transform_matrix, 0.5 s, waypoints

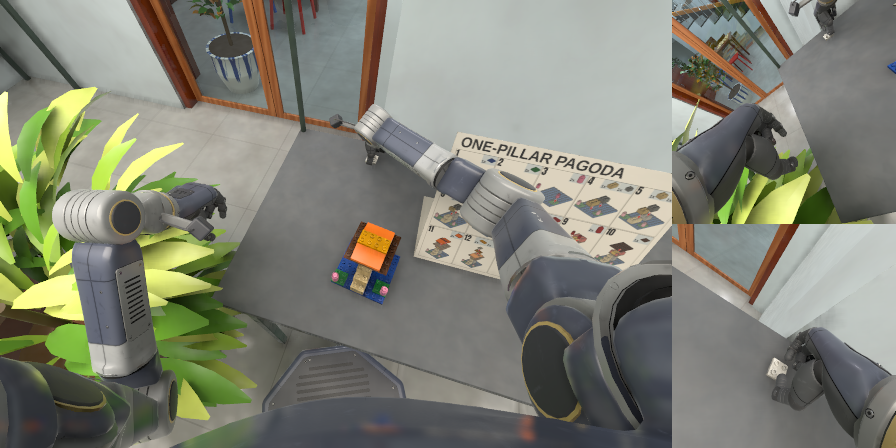R 691 -189 15, 0 0 -100, 88 -47 0, 12, tips 17 28 106, 18 66 107, 6 44 74, -10 41 66, -22 39 60. L 423 201 143, 1 -1 -100, -94 34 -2, 23, tips 15 -20 125, 15 -73 125, 6 -43 74, -10 -40 66, -22 -39 59. Base. Camera 101 -8 642, 51 -6 -86, -12 -99 0
right matrix: 0.468 0.884 -0.003 0.691 0.884 -0.468 -0.002 -0.189 -0.003 -0.001 -1.000 0.015; gripper: 0.012; thumb: 0.017 0.028 0.106; index: 0.018 0.066 0.107; middle: 0.006 0.044 0.074; ring: -0.010 0.041 0.066; little: -0.022 0.039 0.060
left matrix: -0.343 -0.939 0.014 0.423 -0.939 0.343 -0.008 0.201 0.003 -0.016 -1.000 0.143; gripper: 0.023; thumb: 0.015 -0.020 0.125; index: 0.015 -0.073 0.125; middle: 0.006 -0.043 0.074; ring: -0.010 -0.040 0.066; little: -0.022 -0.039 0.059
base: 0.000 0.000 0.000

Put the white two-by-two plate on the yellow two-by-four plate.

right matrix: 0.468 0.884 -0.001 0.691 0.884 -0.468 -0.003 -0.189 -0.003 0.000 -1.000 0.000; gripper: 0.008; thumb: 0.018 0.032 0.106; index: 0.018 0.063 0.108; middle: 0.007 0.044 0.074; ring: -0.010 0.040 0.065; little: -0.021 0.039 0.060
left matrix: -0.343 -0.939 0.014 0.422 -0.939 0.343 -0.008 0.201 0.002 -0.016 -1.000 0.143; thumb: 0.015 -0.021 0.125; little: -0.021 -0.039 0.059
